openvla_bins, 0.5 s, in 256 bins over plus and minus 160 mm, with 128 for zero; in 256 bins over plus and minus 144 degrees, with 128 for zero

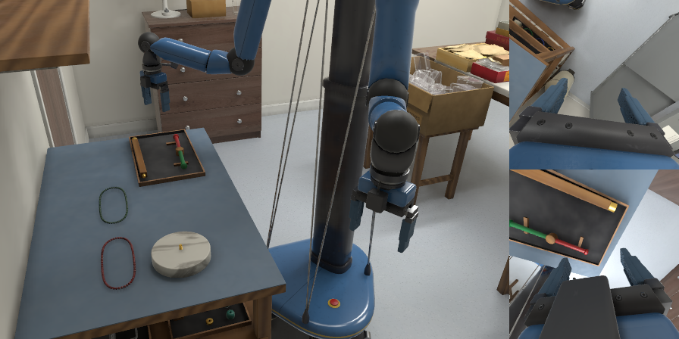R -360 -240 1659, 0 87 50, -76 -32 56, 94. L 247 127 897, 0 87 50, 76 32 -57, 94. Base. Camera 777, 0 -87 -50

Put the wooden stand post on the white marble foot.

128 128 128 128 128 128 255 128 128 128 128 128 128 255 139 120 129
